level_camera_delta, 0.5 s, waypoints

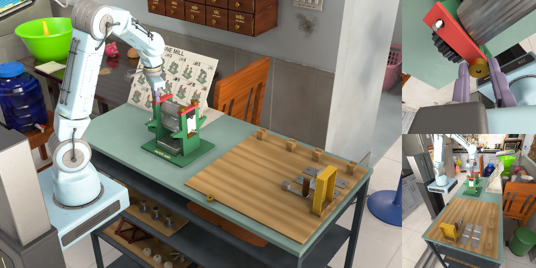R -192 742 1512, 0 100 0, 38 0 -92, 25. Base. Camera 955, -1 52 86, 100 3 0

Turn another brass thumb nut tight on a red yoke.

R511500497500625500475 B500500500
